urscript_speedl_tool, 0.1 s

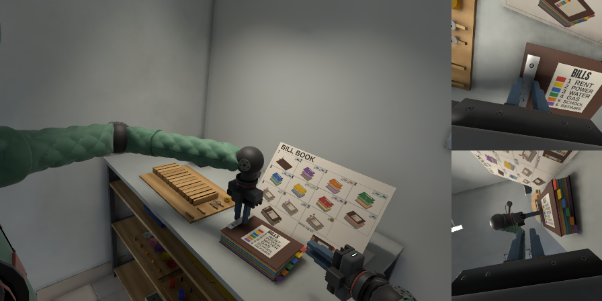R 271 468 576, -53 7 85, 5 100 -5, 14. L 107 537 783, 0 100 0, 73 0 -69, 21. Base. Camera 605, 4 36 93, 99 -10 0

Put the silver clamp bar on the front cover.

speedl(in_tool([0.000, 0.000, 0.000, 0.00, 0.00, 0.00]), a=5) # right
rq_move(222) # right
speedl(in_tool([-0.001, 0.000, 0.010, 0.00, 0.00, 0.00]), a=5) # left
rq_move(255) # left
set_base([0.000, 0.000, 0.00])
